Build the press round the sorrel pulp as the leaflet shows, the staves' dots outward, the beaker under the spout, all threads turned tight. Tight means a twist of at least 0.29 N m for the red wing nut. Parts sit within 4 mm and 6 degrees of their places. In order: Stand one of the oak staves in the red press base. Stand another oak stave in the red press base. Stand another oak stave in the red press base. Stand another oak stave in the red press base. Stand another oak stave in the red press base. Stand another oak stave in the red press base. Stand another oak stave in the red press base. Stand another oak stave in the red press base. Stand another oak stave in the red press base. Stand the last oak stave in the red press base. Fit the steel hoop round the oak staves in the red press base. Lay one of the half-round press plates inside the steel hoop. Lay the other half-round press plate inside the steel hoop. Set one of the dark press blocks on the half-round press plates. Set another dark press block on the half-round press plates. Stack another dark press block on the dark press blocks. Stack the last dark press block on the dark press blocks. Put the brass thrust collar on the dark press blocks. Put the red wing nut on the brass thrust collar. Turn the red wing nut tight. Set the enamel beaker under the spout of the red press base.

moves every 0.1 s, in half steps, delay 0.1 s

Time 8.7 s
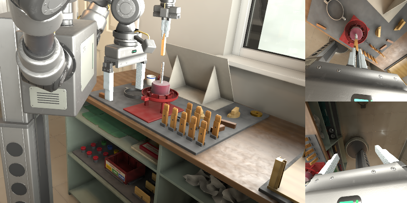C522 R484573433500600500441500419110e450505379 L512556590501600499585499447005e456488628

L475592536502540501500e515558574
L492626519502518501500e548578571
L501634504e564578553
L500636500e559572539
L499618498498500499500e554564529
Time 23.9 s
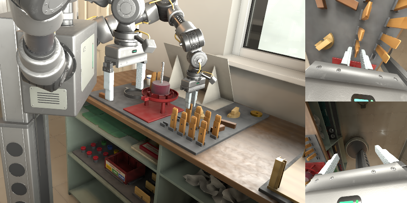C522 R484573433501600500441500419110e450505379 L548627550500600500428500431012e515528594

hold
L501500502
L501496502
L500470500
L500438500
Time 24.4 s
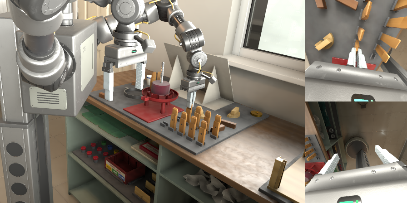C522 R484573433500600500441500419110e450505379 L548627550500600500428499431005e515526595

L500404500
L497382503500502500500e456424499
L486374511500508500500
L470378522500516500500
L449390543500528500500
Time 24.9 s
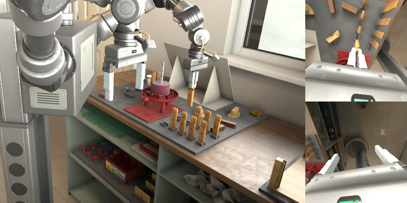C522 R484573433500600500441500419110e450505379 L546598551501600500425500434005e502508597

L433406561502540501500
L422420573501548502500
L417426575501550502500
L412428576499552502500
L412430576501552502500e409476575
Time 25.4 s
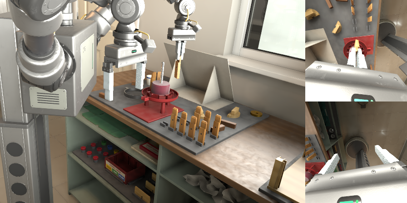C522 R484573433500600500441500419110e450505379 L527575568501600499405501468005e479494616

L414432577502552501500e410484569
L417440575502550501500e408488562
L425486567501546502500e429506562
L438542554501538502500
L467592532501522502500
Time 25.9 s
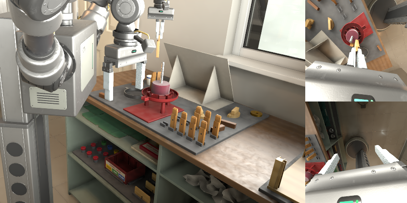C522 R484573433501600500441500419110e450505379 L507562585501600499400501508005e461492631

L492622512
L502632501e568568531
L501622496
L499600498
L498572499
